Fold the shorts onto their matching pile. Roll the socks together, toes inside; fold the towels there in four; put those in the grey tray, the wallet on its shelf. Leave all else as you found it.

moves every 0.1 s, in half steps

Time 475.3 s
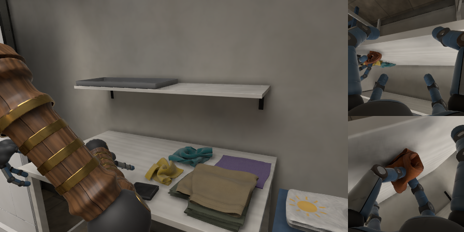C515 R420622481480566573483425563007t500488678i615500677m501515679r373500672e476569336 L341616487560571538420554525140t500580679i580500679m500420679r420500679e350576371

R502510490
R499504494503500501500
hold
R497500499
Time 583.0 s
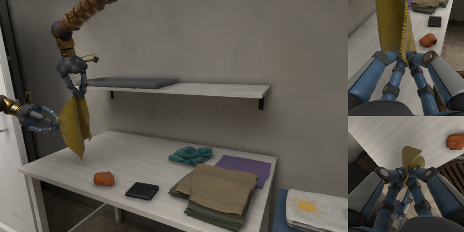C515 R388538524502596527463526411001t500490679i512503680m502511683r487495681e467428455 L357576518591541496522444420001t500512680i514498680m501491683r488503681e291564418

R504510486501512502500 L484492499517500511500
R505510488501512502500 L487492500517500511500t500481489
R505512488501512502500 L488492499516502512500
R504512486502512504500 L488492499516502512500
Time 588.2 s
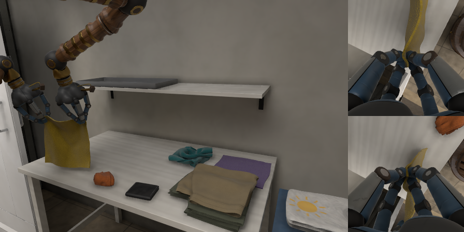C515 R392567512513595529422528444001t500490679i512503680m502511683r487496681e467451458 L343568519532591526557503418001t500511680i513497680m501491683r488503681e292565421

hold
hold
hold
hold
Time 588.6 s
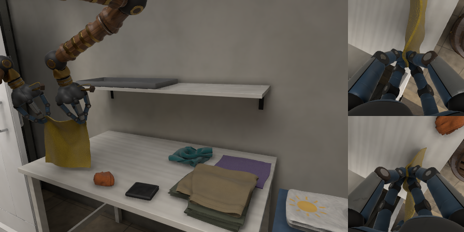C515 R392567512513595529422528444001t500490679i512503680m502511683r487496681e467451458 L343568519532591526557503418001t500511680i513497680m501491683r488503681e291565421

hold
hold
hold
R502502504 L499502503
R503508510498502501500 L498508510498500501500
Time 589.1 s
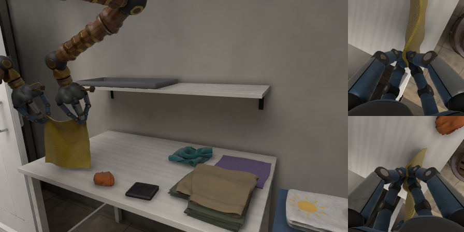C515 R392567512513595529422528444001t500490679i512503680m502511683r487496681e467451458 L343568519532591526557503418001t500511680i513497680m501491683r488503681e292565421

R504516516 L498514517
R505520522e490508510 L501518522498500501500
R506520524499500498500e487510509 L501520522
R506520524e489514508 L499518523498498501500
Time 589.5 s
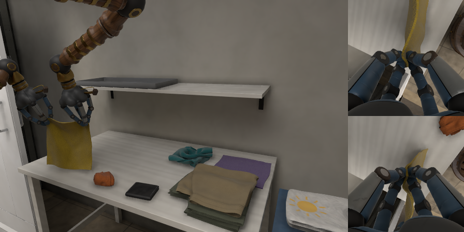C515 R393572517513595527421527444001t500490679i512503680m502511683r487496681e465453459 L343572524531592524557502418001t500511680i513497680m501491683r488503681e292565425

R505520522499502498500 L501518522
R505520522 L501520522499500503500
R505522522497500499500 L501522524
R506522524 L504520525500500500500
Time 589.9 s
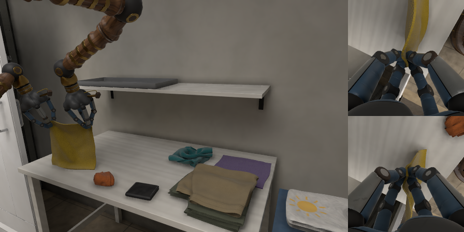C515 R394576522514595526421527445001t500490679i512503680m502511683r487496681e462457461 L343576529530593523557502418001t500511680i513497680m501491683r488503681e293565428

R506520524 L503520523498500501500
R503520523499500498500 L502520521
R502520521497500499500 L503520523498498501500
R502520521 L501522524
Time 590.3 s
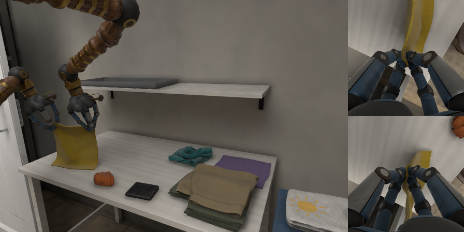C515 R395582528515596524422527444001t500490679i512503680m502511683r487496681e459461463 L343581535529593521557501418001t500511680i513497680m501491683r488503681e294565432

R506522524 L501522524
R505522522500500500500 L503520523501500502500
R503520523 L505520522
R503520523500500500500e479516511 L505520522499500503500
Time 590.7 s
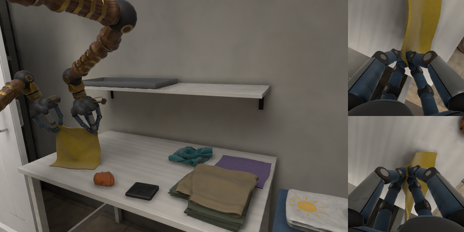C515 R396587533515596523422526444001t500490679i512503680m502511683r487496681e456465464 L344587541529594521558501419001t500511680i513497680m501491683r488503681e295564436

R503522523 L503520523
R503520523500500500500 L503520523
R503520523 L503522523
R505520522 L503522523
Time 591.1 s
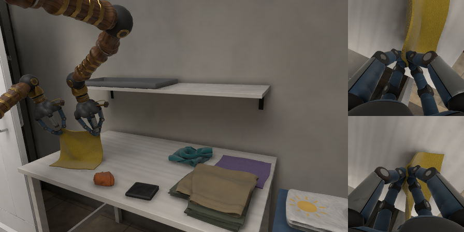C515 R397592539515596522422525443001t500490679i512503680m502511683r487496681e452469466 L345592546528594520558500418001t500512680i513497680m501491683r488503681e296564440

R504522520 L504520520
R503522523 L504520520501500502500
R502522521 L505522522
R504524520 L504524520
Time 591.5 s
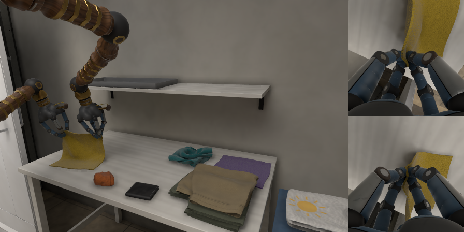C515 R397598545515596522421525444001t500490679i512503680m502511683r487496681e449474467 L346598553527594520558501418001t500512680i513497680m501491683r488503681e297563443

R504524520 L502522521
R503524519e478520505 L502522521
R503524519e476520506 L504524520
R504522520503500501500e478524505 L503524519502500499500
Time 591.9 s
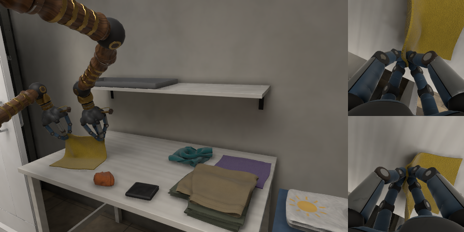C515 R398604551515596522421525444001t500490679i512503680m502511683r487496681e444478469 L346604558527594520558501418001t500512680i513497680m501491683r488503681e297563447

R502520517 L504520516
R505518513 L503516514504498500500
R503512510 L503512510
R500508504502500499500 L502508504
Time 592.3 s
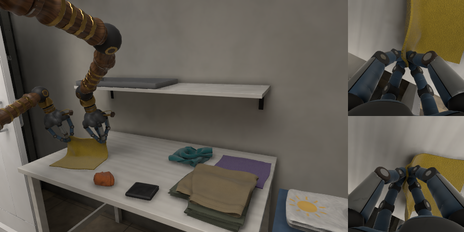C515 R399608555515596523421525444001t500490679i512503680m502511683r487496681e441482469 L347608562527594521559502419001t500511680i513497680m501491683r488503681e298562448

R500504500
hold
L501498497
hold
hold
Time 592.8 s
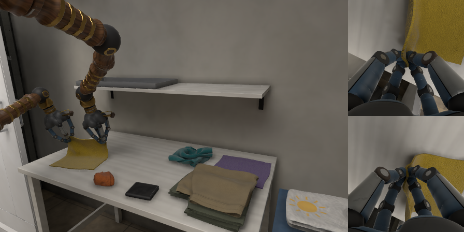C515 R399609555515596523422526444001t500490679i512503680m502511683r487496681e440483469 L347609562527594522559502419001t500511680i513497680m501491683r488503681e298562448

hold
hold
L501496497
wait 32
R500494491504502500500 L502496495502502499500
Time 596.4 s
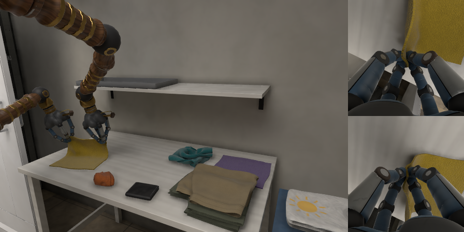C515 R399609555515596523422526444001t500490679i512503680m502511683r487496681e440483469 L347609562527594522559502419001t500511680i513497680m501491683r488503681e298562448

R500492487506502499500 L502492490504504500500
R499490478508504498500 L501490486508504498500
R499490473510504497500 L501490484510504497500
R500492470511504499500 L499494480511504499500
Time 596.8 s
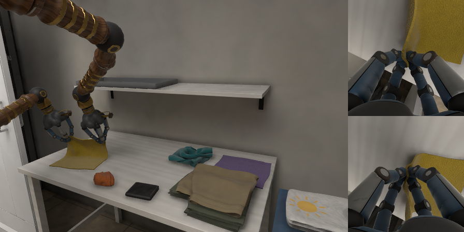C515 R398608552517594529421530447001t500490679i512503680m502511683r487496681e444481468 L347607560529592526556505417001t500511680i513497680m501491683r488503681e296563444

R500492470511506499500e517494493 L501494481512504498500
R498494471512506498500e512494496 L500496479512506498500
R497496470512504498500e510498497 L498496479512506498500
R497500470512504496500 L497498477512504498500
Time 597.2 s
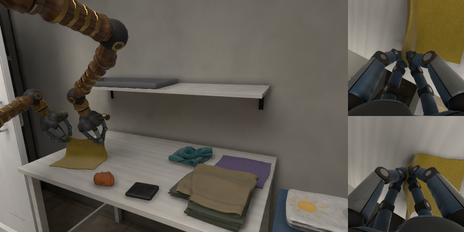C515 R398606546519591536419536453001t500490679i512503680m502511683r487496681e448479466 L347607556531589533553512416001t500511680i513497680m501491683r488503681e295565435

R497498470512504498500 L499498476512504498500
R497502470512504498500 L499500476512502498500
R496506471512502496500 L496504475512500498500
R494508472512500496500 L495508473512500498500
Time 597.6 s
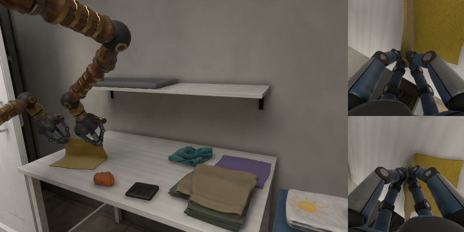C515 R398607541522588543419541459001t500490679i512503680m502511683r487496681e451481464 L346607552533586539552518416001t500511680i513497680m501491683r488503681e292565425

R495508473512500498500 L495510473512500498500
R496512475512500498500 L495510473512500498500
R496514475510500497500 L495512473511500499500
R497512477510500497500e495518496 L493512474511498499500
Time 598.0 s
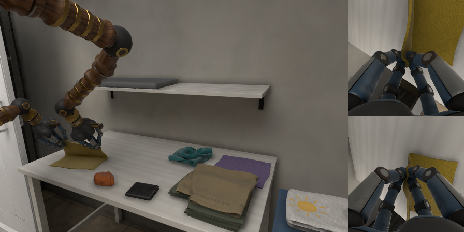C515 R396610535524583551420546462001t500490679i512503680m502511683r487496681e452486462 L345609546534581547552525418001t500511680i513497680m501491683r488503680e290564414

R495512478512500498500 L494512476512498498500
R494516476512500498500e501532486 L494514476512500498500
R496516475510500497500e505542479 L496514475511500499500
R497514477508500498500e508542477 L496516475509498500500
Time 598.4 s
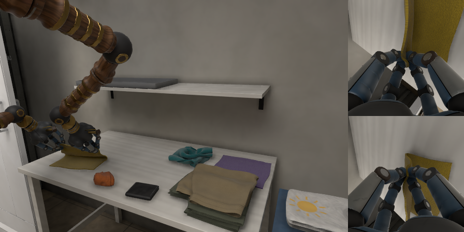C515 R395613531525578557421551466001t500490679i512503680m502511683r487496681e452492459 L344612542535577554553531421001t500511680i513497680m501491683r488503680e287563404

R495516478508500498500e506542477 L495518478508498498500
R496518480510500497500 L496516480508500498500
R496518480510500497500 L495516478509500500500
R496518480508500498500 L494518480509498500500
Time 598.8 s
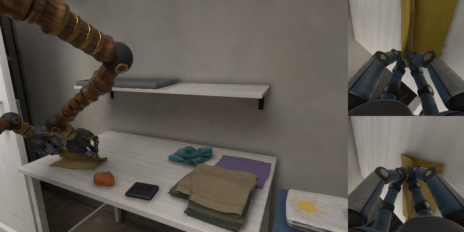C515 R395617526526574562421554470001t500490679i512503680m502511683r487495681e452500456 L343616538535573558553536423001t500511680i513497680m501491683r488503680e285561397

R496518480509500500500 L494520480508498498500
R497520481 L497518481508500498500
R497520481504500500500 L497520481
R497520481504500498500 L496520484504500500500
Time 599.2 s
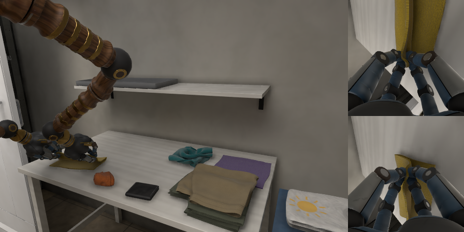C515 R394621523527571565422555472001t500490679i512503680m502511683r487495681e451505453 L342621534535570562554539425001t500511680i513497680m501491683r488503680e284559392

R498522483504500498500e497534481 L496520484
R498520488504500498500e502538474 L496518484502500499500
R498516488e503532476 L498516488502500499500
R500510491503500501500 L498512492
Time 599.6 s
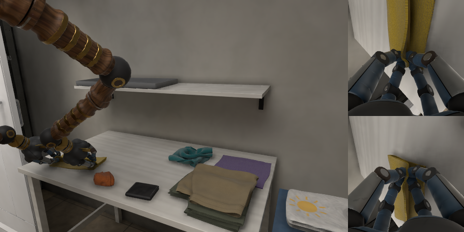C515 R393626520527569567422557473001t500490679i512503680m502511683r487495681e451512449 L341625531536569563554540426001t500511680i513497680m501491683r488503680e283559389

R499508494 L499508494503500501500
L498504496
hold
hold
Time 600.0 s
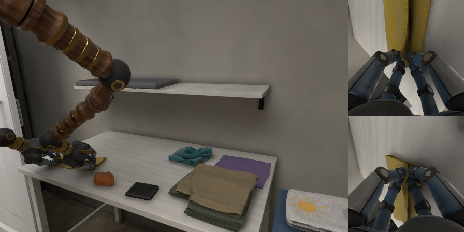C515 R393627519527569567422557473001t500490679i512503680m502511683r487495681e451513448 L341627531535568564554541427001t500511680i513497680m501491683r488503680e283558389

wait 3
Rt500515491i477497485m498471482r526504483 Lt500483490i475503485m499529483r525497484
Rt500506494i488497491m498485488r514504489 Lt500493493i487503490m499514490r513497490
Rt500492499i504497497m498507497r497504495 Lt500507498i503503497m499495495r496497497
Rt500485501i512497499m499517499r489504498 Lt500513500i511503499m499485496r488497499
Rt500485501i513497500m499515497r488504499 Lt500513500i512503500m499482497r486497500
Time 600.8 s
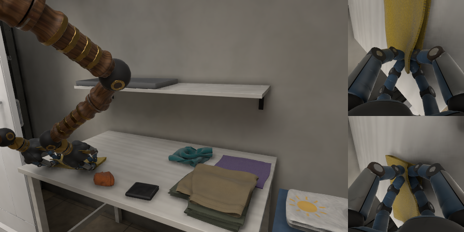C515 R393627519527569567422557473021t500479679i519500678m500520680r481499678e451513448 L341627531535568564554541427018t500521679i519499678m500483679r482501678e283558389

Rr489502501 Lm499484497r487498501
Rt500498500i504500501m500503499r496501501 Lt500502500i504501501m500494500r495499501
Rt500501500 Lm500500501r499500500
Lt500497499i495500498m500503499r504500498
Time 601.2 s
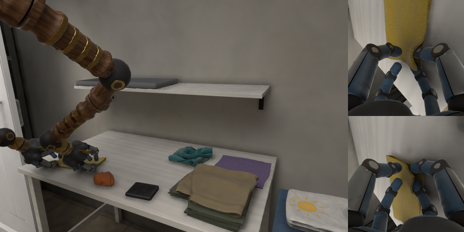C515 R393627519527569567422557473031t500474679i526500679m500525679r474500679e451513448 L341627531535568564554541427033t500525679i526500679m500473679r474500679e283558389

Ri499500500r501500500 Lt500491496i486500493m500512494r513500494
Lt500488494i483500491m500515492r517500492
Lt500492496i489500494m500510495r511500495
Lt500499500i498500500m500502500r502500500
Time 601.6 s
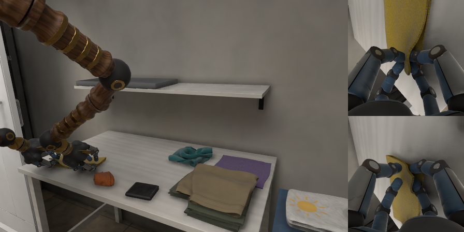C515 R393627519527569567422557473030t500475679i525500679m500525679r475500679e451513448 L341627531535568564554541427012t500516674i513499673m502484673r487501673e283558389

Lt500502502i501501502m498497502r498499502
R500498496 L500496496t500503502i503501503m498496503r496499503
R498494492 L496492493i503500502m499496502r496500502
R495488487 L493488488t500502501i503500502m500496502r496500502
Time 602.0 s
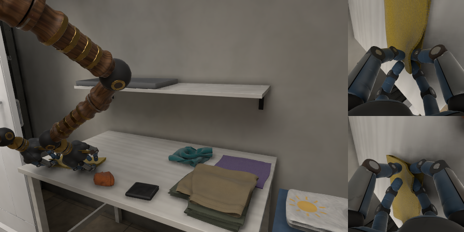C515 R393626518527569567422557473031t500475679i525500679m500525679r475500679e451513448 L341626530535568564554541427019t500519677i516500676m500480676r483500676e283558388

R492482481 L491482482i503500502m500497502
R491480480 L490480481m500497502r497500502
R493478479 L490478481t500505502i507500502m500497502r494500502
R491478480 L491478480e483492484
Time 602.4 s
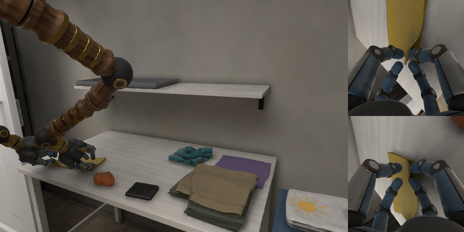C515 R391622515527569567422557473031t500475679i525500679m500525679r475500679e453512447 L339622526535568564554541427024t500521678i520500678m500477678r479500678e281556384

R492476481 L491476480m500498501e476492488
R492476481 L490478481
R492476481 L489476483
R491476480 L491476482
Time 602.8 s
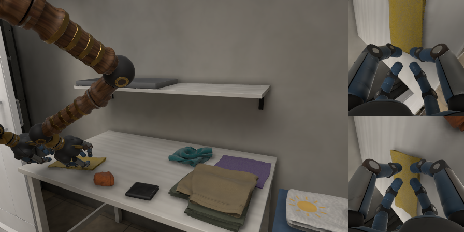C515 R389617511527569567422556473031t500475679i525500679m500525679r475500679e455510447 L337617522535568564554541427029t500524679i524500679m500476679r476500679e277554380

R494476480 L492476481
R492476481 L491476482
R492476481 L491474482
R493476483 L491474482
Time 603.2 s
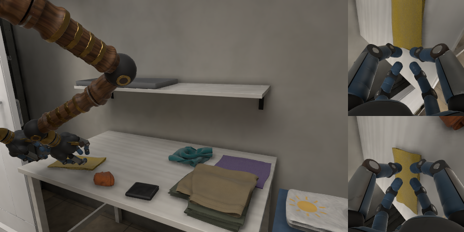C515 R388612507527569567422556473031t500475679i525500679m500525679r475500679e456509447 L335612519535568564554541427029t500524679i524500679m500476679r476500679e276552376

R493474483 L492474484
R494474485 L493476486
R495478487 L493478486
R496482488 L494480489
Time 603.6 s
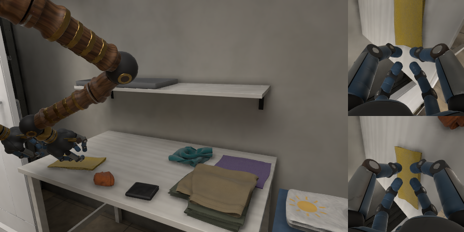C515 R387607504527569567422557473031t500475679i525500679m500525679r475500679e458508447 L333607515535568564554541427029t500524679i524500679m500476679r476500679e275550372

R497486490 L496486493
R499490494 L497490495
R498494496
Re495494507
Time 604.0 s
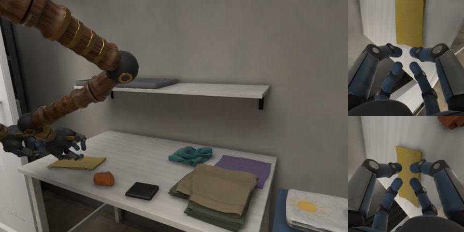C515 R386605503527569567422557473031t500475679i525500679m500525679r475500679e458507447 L332604515535568564554541427029t500524679i524500679m500476679r476500679e274549371

hold
hold
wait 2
Lt500509503i513500504m500491503r487500505
Lt500531507i545500509m500466508r455500509
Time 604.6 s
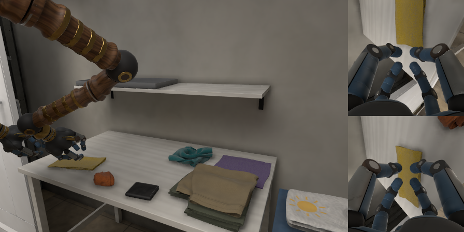C515 R386605503527569567422557473031t500475679i525500679m500525679r475500679e458506448 L332605515535568564554541427033t500526680i527500680m500474679r473500680e274549371

Lt500556507i588500498m500441506r413500498
Lt500563500i600500478m500438500r400500478
Lt500548494i571500475m500453495r429500475
Lt500530492m500467492
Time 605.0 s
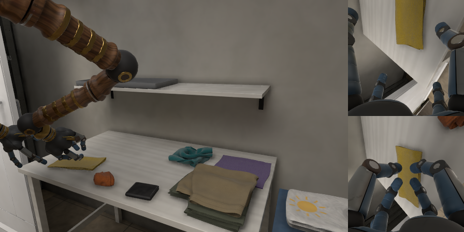C515 R386605503527569567422557473031t500475679i525500679m500525679r475500679e458506448 L332605515535568564554541427167t500595684i629500670m500408684r371500670e274549371

Lt500515495i515500489r484500489
Li510500492r490500492
Lt500504499i507500494m500497499
R503496494t500495500i505500500m500505500r495500500 L502498499499498498500t500485500m500505500
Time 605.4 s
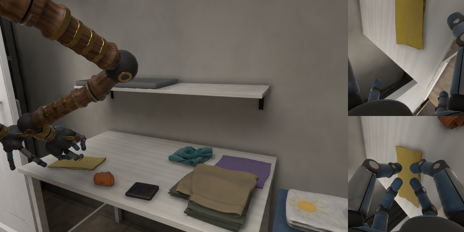C515 R386605503527569567422557473031t500475679i525500679m500525679r475500679e458506448 L332605515535568564554541427196t500610679i645500658m500391679r355500658e274549371

R512490489501502502500 L505494502497496499500m500511500e499506512
R523480483503502505500 L513488502493494499500t500488500m500511500e501510520
R533472476502502508500t500499500 L520484503489490501500t500495499m500511499e513516525
R540468472500504509500 L523482506488488499500m500511500e519520531
